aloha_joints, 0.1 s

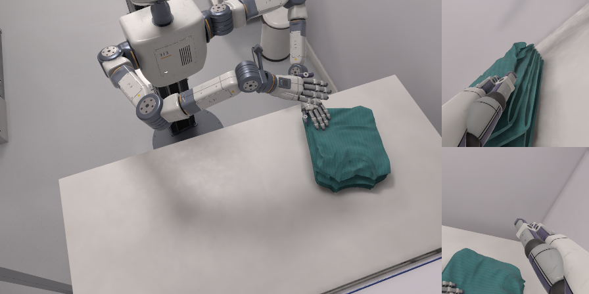R joints 100 -5 -69 67 86 -56 23, 543 262 383, -2 39 -92, 55 77 31, 30, tips 55 104 74, 27 144 97, 5 154 102, -18 145 97, -40 123 85. L joints 102 91 -141 111 -48 -20 130, 497 432 9, 48 -5 -88, -87 12 -48, 29, tips 56 -104 75, 27 -143 97, 4 -153 102, -17 -145 98, -40 -123 85. Torso joints 638. Base. Camera 1057 -245 1333, -43 18 -89, 46 89 -4
[1.775, 1.587, -2.469, 1.946, -0.839, -0.355, 2.263, 0.31, 0.056, -0.104, 0.075, 0.027, -0.143, 0.097, 0.004, -0.153, 0.102, -0.017, -0.145, 0.098, -0.040, -0.123, 0.085, 1.746, -0.083, -1.202, 1.163, 1.497, -0.979, 0.393, 0.31, 0.055, 0.104, 0.074, 0.027, 0.144, 0.097, 0.005, 0.154, 0.102, -0.018, 0.145, 0.097, -0.040, 0.123, 0.085, 0.638, 0.000, 0.000, 0.000]

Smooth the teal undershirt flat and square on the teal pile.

[1.779, 1.597, -2.446, 1.951, -0.724, -0.314, 2.153, 0.27, 0.056, -0.103, 0.075, 0.026, -0.143, 0.098, 0.005, -0.147, 0.108, -0.018, -0.142, 0.100, -0.040, -0.123, 0.085, 1.746, -0.085, -1.202, 1.159, 1.498, -0.979, 0.390, 0.30, 0.056, 0.104, 0.074, 0.026, 0.143, 0.097, 0.005, 0.153, 0.102, -0.018, 0.145, 0.097, -0.040, 0.123, 0.085, 0.638, 0.000, 0.000, 0.000]
